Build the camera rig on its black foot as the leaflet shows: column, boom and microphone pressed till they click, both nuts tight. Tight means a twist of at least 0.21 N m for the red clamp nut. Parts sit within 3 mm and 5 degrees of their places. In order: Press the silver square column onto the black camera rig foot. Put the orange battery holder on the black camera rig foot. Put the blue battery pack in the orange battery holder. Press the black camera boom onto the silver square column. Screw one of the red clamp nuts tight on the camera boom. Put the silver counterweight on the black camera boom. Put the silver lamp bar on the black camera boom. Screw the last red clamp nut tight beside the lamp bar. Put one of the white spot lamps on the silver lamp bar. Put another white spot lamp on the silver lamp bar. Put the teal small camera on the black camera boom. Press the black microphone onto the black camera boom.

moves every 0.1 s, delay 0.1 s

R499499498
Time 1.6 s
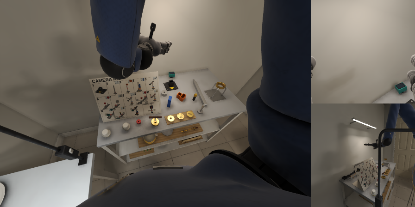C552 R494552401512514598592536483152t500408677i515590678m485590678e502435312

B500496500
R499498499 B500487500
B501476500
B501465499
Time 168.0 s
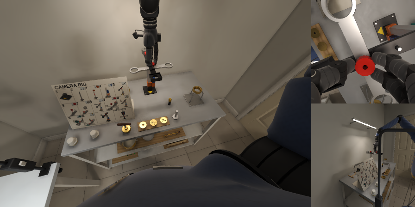C552 R491580390499600500527500596025t500477676i515524678m485524678e581446340

R498499499500543500500t500506498i500493498m500491498e523537531
R499500500500548499500t500516493i500485495m500483495
R498499498500548499500t500525488i500479492m500478492
R497498498500548499500
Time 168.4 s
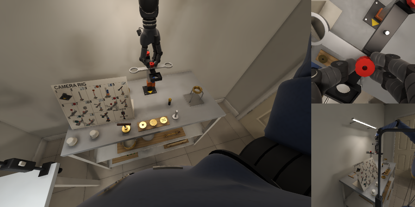C552 R491580390499600500582501557020t500479676i515521677m485522678e587457348

R498499499500549500500i500480493m500479493e505512509
R498498499500548500500m500479492
R498498499500548500500
R499499499500548500500e505512509
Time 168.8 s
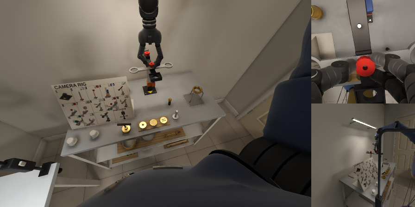C552 R491580391499600500599501487020t500479675i515521678m485521678e589462352

R499499499501548500500
R499499499501548500500
R499498499500547500500e503507504
R499499499500545500500e500501501
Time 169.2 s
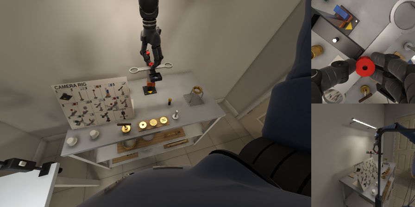C552 R491580391499600500565500424020t500479676i515521678m485521678e591466354

R499499499500546500500
R499499499500547500500e505510506
R500499499500548500500
R500499498501549500500e505510506
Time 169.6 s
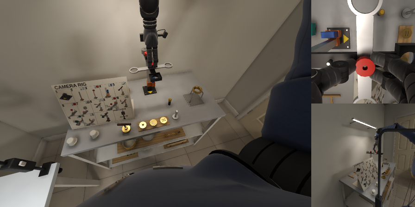C552 R492580392499600500490500400019t500479675i515521678m485521678e592468356

R499499498501549500500
R500499498500548500500e504511506
R500499498500548500500
R499499497500549500500e503510506
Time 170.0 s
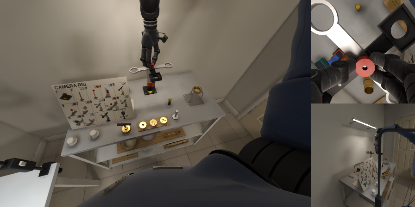C552 R492580391499600500433500426020t500479676i515520678m485521678e594472358

R499499497500549500500
R499499497500547499500
R499499497500546499500e501509505
R498499497500547500500
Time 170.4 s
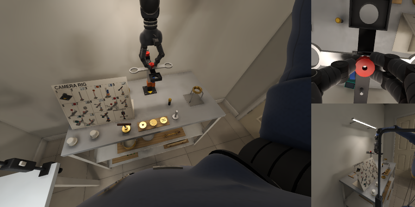C552 R492580391500600500401500489020t500479676i515520678m485521678e595476360

R499499496500547500500e503508504
R499499497500546500500e499496498
R498499497500545499500e497491495
R498499496500544499500
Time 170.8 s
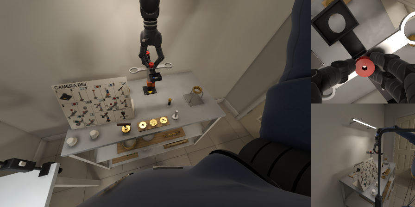C552 R492580390500600500417500556020t500479676i515520678m485521678e594475360

R498499497500545500500e502507504
R498499497500545500500
R498499497500531500500
hold
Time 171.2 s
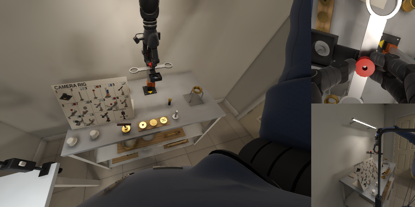C552 R492580390500600500464500593020t500479676i515520678m485521678e595477361

hold
hold
R498498497500500499500t500515494i500488496m500487496e498496498
R498498496500498499500t500503499i500498499m500498499e495487493
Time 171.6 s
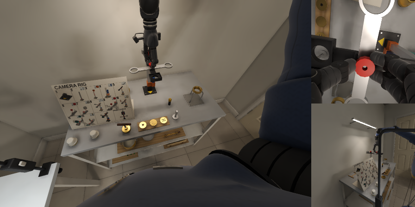C552 R492580390500600500466500594020t500479676i515520678m485521678e594476361

R499498496500481500500t500499500i500501500m500501500e496483490
R499498497499463500500t500497500i500502500m500502500e498487492
R500499498499455500500t500496500i500502500m500502500
R500499500500453500500t500496500i500502500m500501500e499494496
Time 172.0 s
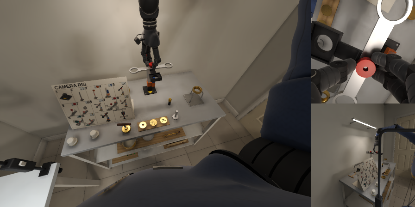C552 R492580390500600500429500570026t500476676i515523678m485526678e593470357

R500498500500452500500t500498500i500502500m500501499
R500498500500452500500e498493495
R500499500500453500500t500499501i500502500
R499498500500455500500t500498501i500502500e498493495
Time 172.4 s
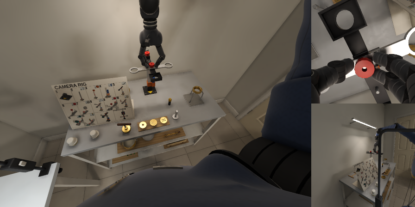C552 R492580390500600500400500505030t500473676i515526678m485526678e592466355

R499499500499456500500
R499499500500456500500m500501501e500501501
R499499500500455500500t500499500
R499498500500453500500
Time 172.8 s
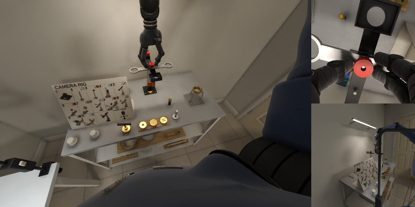C552 R492580391500600500419500441033t500472677i515527678m485528678e591465354

R498498500500453500500e495492495
R498498499500453500500
R497498498500453500500e495491494
R498499499500453500500
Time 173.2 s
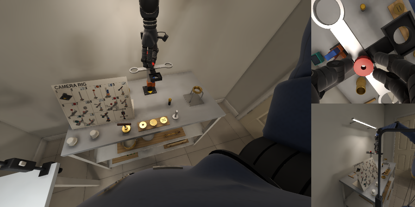C552 R492580391500600500487500401034t500471677i515527678m485528678e589460351

R498499499500453500500e495492494
R499499499500452500500
R498498498500451500500e495490494
R498498498500451500500
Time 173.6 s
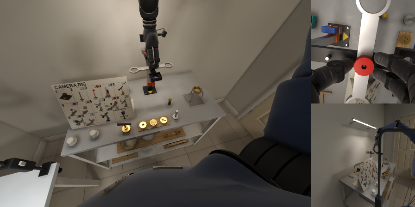C552 R491580391500600500557500418034t500471677i515527678m485528678e586456348

R498499498500451500500e494491493
R499499498499451500500
R499498497499451500500e493490492
R499498498500451501500
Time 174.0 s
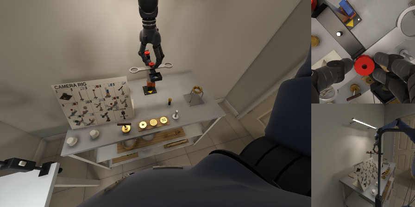C552 R491580390500600499595500470034t500471677i515527678m485528678e583451344

R499498498500451501500e493490491
R499498497500451500500
R500498497500451500500
R500498498500451500500e493490492
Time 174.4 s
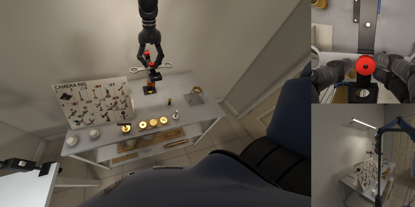C552 R491580390500600500590500543034t500471677i515527678m485528678e580446340

R501499498500451500500
R500499498500451500500e490490491
R500499498500451500500
R500498498500457500500
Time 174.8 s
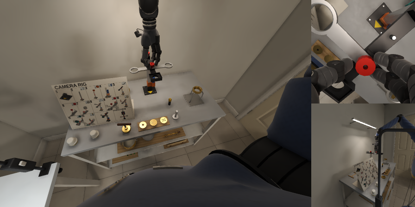C552 R491580390500600500537500593034t500471677i515527678m485528678e575441335

R500498498500476500500
R500499499500492500500
R500499499
hold
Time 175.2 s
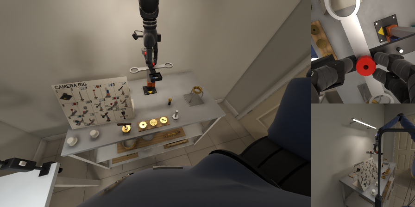C552 R492580390500600500516500599034t500471677i515527678m485528678e574440334

hold
R498499498500502500500t500502500i500498500m500497500
R499499498500503500500t500505500i500495500m500494500e505507508
R499499499500504500500t500505500i500495500m500494500e509511511
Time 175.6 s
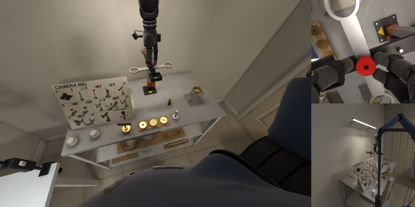C552 R492580390500600500518500598030t500473677i515526678m485525679e575441335

R499499499500509500500t500505500i500500499m500494500e512515514
R498499498500524500500t500505500i500501499m500500499e522529526
R498499498500540500500t500505500i500501500e522531529
R498500499500547500500t500506498i500494499m500491497
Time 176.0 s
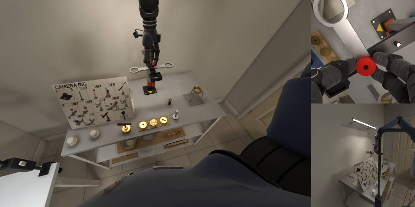C552 R491580390500600500559501581024t500479677i515526678m485524678e583450343

R497499499500549499500t500515493i500486496m500482495
R497499500500549499500t500524488i500479493m500477492
R497499500501548500500t500525488i500479492e505512509
R498499500501548500500i500479492m500479492
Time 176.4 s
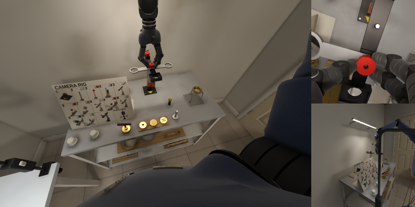C552 R491580390500600500598500520019t500481676i515523678m485520678e586456348

R499499500501549500500
R499498500500549500500e506512509
R500498500500548500500
R500499500501548500500e505511508
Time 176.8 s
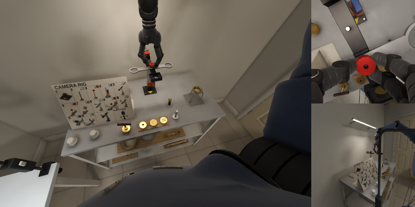C552 R491580391500600500586500449019t500480676i515523677m485520678e589461351

R500499499501549500500
R500498499500549500500
R501499499500548500500e504511507
R501498498501548499500m500481493
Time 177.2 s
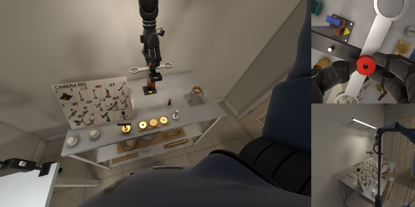C552 R491580391500600500529500404019t500480676i515523677m485520678e591465354

R500498497501548499500
R500499497500549500500e505511507
R501498497500549500500
R501498497500548500500e504510506
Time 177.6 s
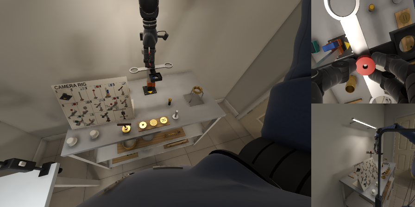C552 R492580391500600501465500406019t500479676i515522677m485519678e592469357

R500499496500548500500
R500498495500549499500e503510506
R500498495500548499500e502509505
R499499495500547500500e502509505
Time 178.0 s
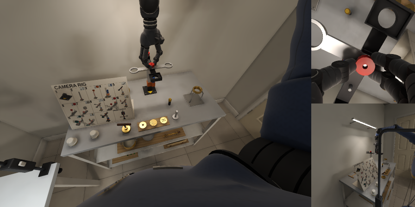C552 R492580391500600500408500462019t500479676i515522677m485519678e594472358

R499498495500547500500e503509506
R499498494500547499500e502509506
R498498494500546499500e501510506
R498498494500545500500e502510505
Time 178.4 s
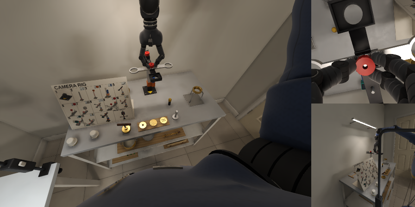C552 R493580390501600500403500523019t500479676i515522677m485519678e594476360

R497498494500545500500e499497498
R497498495500545500500e497492496
R497498495500545500500e499500501
R496498495500544500500e501507505
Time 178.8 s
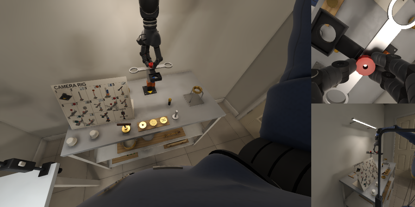C552 R492580390501600500447500585019t500480676i515522677m485520678e594475360

R496498496500532500500e501507504
hold
R497498496500502500500
hold
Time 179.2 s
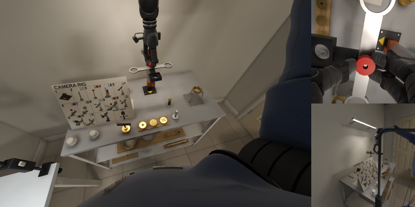C552 R492580390501600501465500594019t500480676i515522677m485520678e594475360

Rt500523489i500482493m500483494
R496498496499500501500t500511496i500491498m500492498
R495498496t500499500i500500501m500500499e499495497
R495498496499486501500t500498500i500501500m500501500e496484491
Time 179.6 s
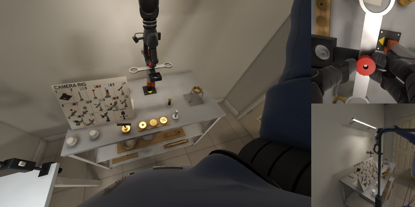C552 R492580389500600500466500594021t500479676i515524678m485522678e594474360

R496498497499467500500t500497500i500502500m500502500e495485491
R497498498499456500500t500497499i500504499m500502499e497491494
R499499499499452500500t500494500m500503499
R501499500500451501500i500502500e500493495
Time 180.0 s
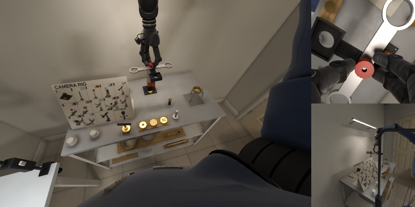C552 R492580390500600499415501552031t500473676i515527677m485526678e592469357

R501499500500452501500
R500498500500453500500e497492495
R499499500500455500500
R498499500500456500500
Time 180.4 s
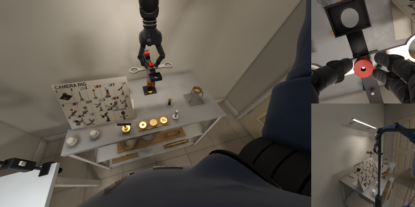C552 R492580390500600500400500493034t500471676i515527678m485528678e591465354

R499499500500456500500
R499498499500455500500
R499498499500453500500
R498498499500453500500
